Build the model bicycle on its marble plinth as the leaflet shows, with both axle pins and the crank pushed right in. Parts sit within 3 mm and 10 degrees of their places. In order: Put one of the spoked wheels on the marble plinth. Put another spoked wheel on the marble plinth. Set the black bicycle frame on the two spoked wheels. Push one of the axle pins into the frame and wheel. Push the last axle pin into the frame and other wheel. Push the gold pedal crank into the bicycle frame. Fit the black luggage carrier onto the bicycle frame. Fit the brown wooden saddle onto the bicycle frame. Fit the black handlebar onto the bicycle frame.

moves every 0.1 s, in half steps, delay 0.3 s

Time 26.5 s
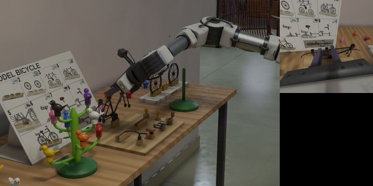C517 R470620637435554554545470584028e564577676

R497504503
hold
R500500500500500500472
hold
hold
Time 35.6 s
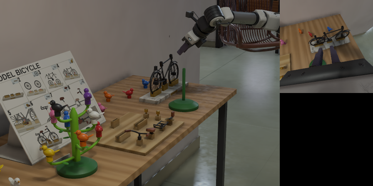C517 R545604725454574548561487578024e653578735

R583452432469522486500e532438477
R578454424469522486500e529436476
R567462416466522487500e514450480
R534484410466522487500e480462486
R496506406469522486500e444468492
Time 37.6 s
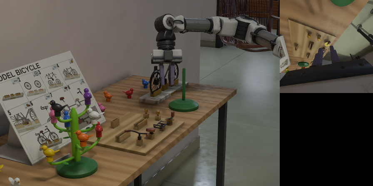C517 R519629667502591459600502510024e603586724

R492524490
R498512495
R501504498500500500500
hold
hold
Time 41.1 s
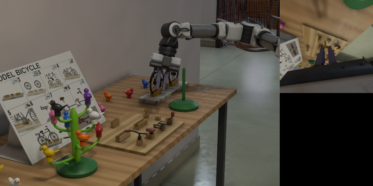C517 R517628676473590466595530505013e618586731

R511452573517500534500e575498514
R511454573518500532500e576506512
R514466576518500532500
R516484577517500534500
R517508574517500534500
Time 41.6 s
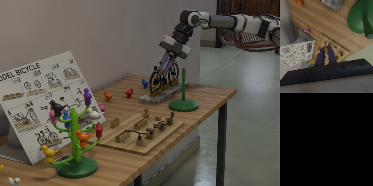C517 R520615695447582481582556513013e638584735

R521534565517502534500
R520552553519502535500
R518562543520500533500
R515566535518500532500
R514568533517500534500
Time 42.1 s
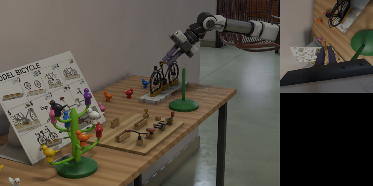C517 R525616714424565493562575524013e658599736

R514566533517500534500
R512564532518502532500e550604457
R506556525516502527500
R501544518512500521500
R494528513508500512500
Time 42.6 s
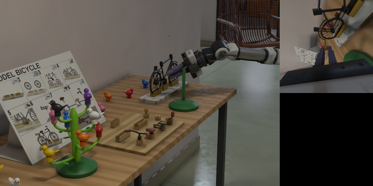C517 R529634723408540502537585538013e673625728

R490514508
R485506504499500502500
R487502505
R492500503
hold
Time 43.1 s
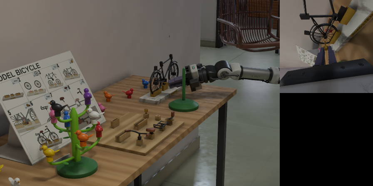C517 R528642726404527504526586545013e674635724

hold
R500500500
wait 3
R496502500502500501500
R493506501
R490506502
R490504502
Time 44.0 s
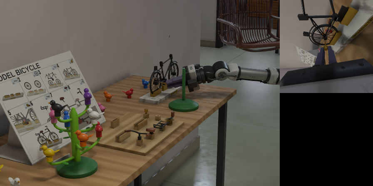C517 R526643727404527504526586544013e673636724

R489502506
R486500507
R485500509
R485500509
R485500509
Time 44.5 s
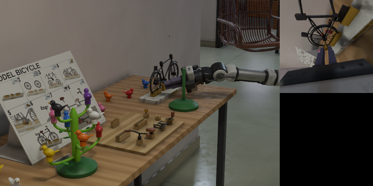C517 R523644728404526504525586545013e670636725

R485500509e487488509
R485502509
R486502507
R489500506
hold
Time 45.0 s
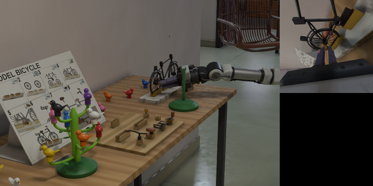C517 R519644730404526504525586545013e666634727

hold
hold
R500500500500500500510
hold
hold
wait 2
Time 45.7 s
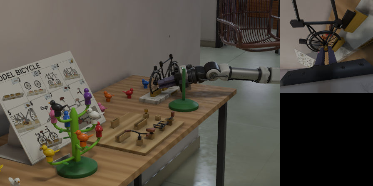C517 R517644731404526504525586545013e665634727

hold
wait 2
R522494499
R543486497500498500508
R545478492501496494500
R532472484501494487500e522432519
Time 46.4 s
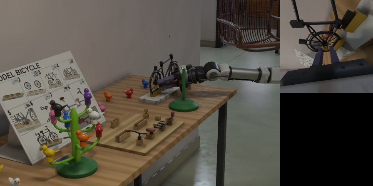C517 R518644731404526504525586545023e666634727

R515458472503490479500e503396532
R507444461503486473500e483354538
R500434452506484468500
R498432451505484465500
R495432452505484465500
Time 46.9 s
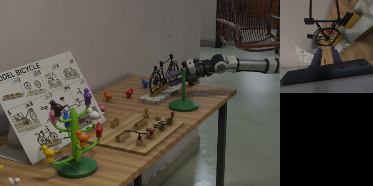C517 R526635727407536500532582547031e671612732

R495430452505484465500
R494432451505482465500
R493432448502482466500
R490436445502484466500
R484440442505484465500
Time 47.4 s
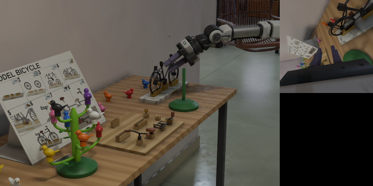C517 R525617715423563491548567557031e659579734

R476454436505484465500e403452482
R470472431504484467500e389480483
R462506434504484467500e384496480
R459534440505484465500
R459552444505484465500
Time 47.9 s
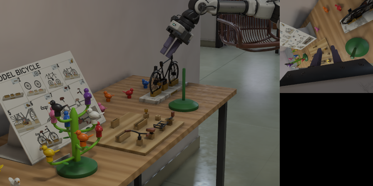C517 R521602699448584483557549566031e636566730

R461560445504484467500
R463564450504484467500
R467566452504484467500
R468568455506484468500
R470570456506484468500
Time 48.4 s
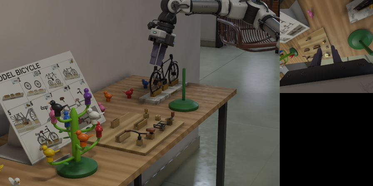C517 R510612684479596481559528576031e606567721

R471570456504484467500
R474568460504486467500
R481556469505488474500e432528432
R490544478504490482500
R497530488502494490500
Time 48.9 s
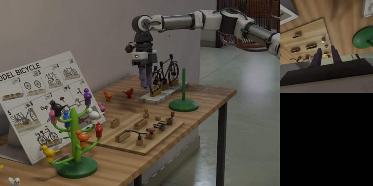C517 R502630672511598484552508585031e581576704

R502522495
R503512499
hold
hold
hold
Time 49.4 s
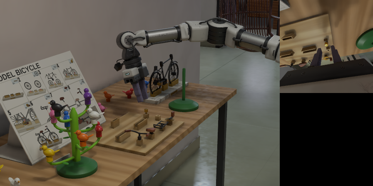C517 R501639668524596487548500588031e575580698

hold
R503514499
R505526498501500503500
R506534496
R507530494
R507526494
R505520498
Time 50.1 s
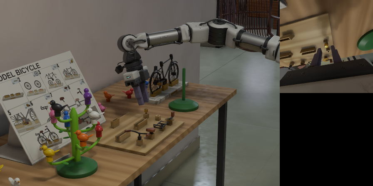C517 R501643668523597488548500588031e575581699

R503512499
hold
hold
R500500500500500500470
hold
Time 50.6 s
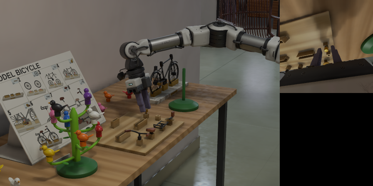C517 R503649667523597488548500588031e576583700

hold
hold
hold
hold
hold
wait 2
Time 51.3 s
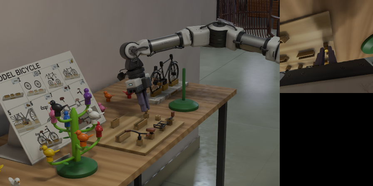C517 R503649667523597488548500588012e576583700

hold
R500480500
R501462503
R509458519503500508500
R518468539509500515500
R528470565515500524500
R533470583516500532500
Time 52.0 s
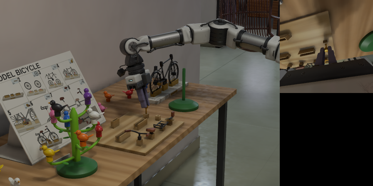C517 R503643668521597489548500588012e578580702

R538468592517500534500
R539470594519500535500e606466566
R539470594519500535500e608484562
R539470594519500535500e611506561
R539470594519502535500e611516555
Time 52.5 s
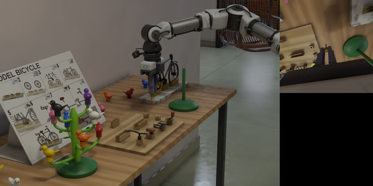C517 R512635689494600504548499588012e600568718

R540470595519502535500e614508543
R541470593519500535500e618498531
R541472593519500535500
R544486592519500535500
R547502591519500535500
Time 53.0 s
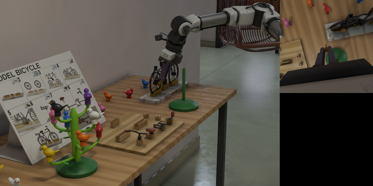C517 R523627714463591521548499588012e630569731

R548518588521500536500
R547528585521500536500
R546536582519500535500
R546538582518500537500
R545538580520500538500
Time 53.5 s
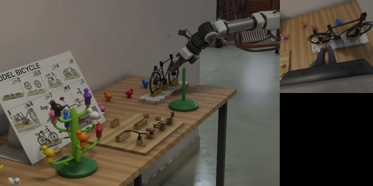C517 R535629737437570535548498588012e660578734

R545538580521502536500
R541536575520502533500e573650456
R534532570517500530500e555652446
R520524553512500521500e528622453
R506514536507502514500
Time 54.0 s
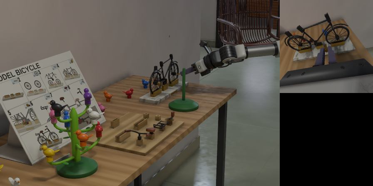C517 R547639757420540545548498588012e684611728

R494506519
R491502511e488524497
R491500505e491522496
Re494518495
hold
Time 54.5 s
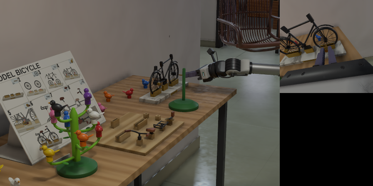C517 R548643766416528547548498587012e687630721

R500500500502500501500
hold
hold
hold
R497498503
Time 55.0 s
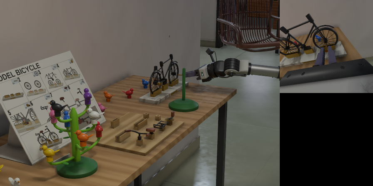C517 R548643766416528547548498587012e686633720

R490496507501502503500e486522496
R486498507e478532495
R485500509e480528495
R487500509e480518500
R485500509e480516500
R485500509e480514500
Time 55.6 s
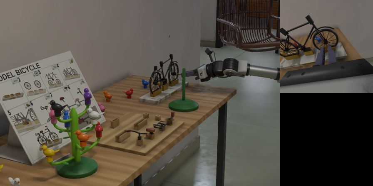C517 R545643767416527548549498587012e682637720

R485500509e480512500
R485500509
R487500509500502500500
R490500507
R494500504
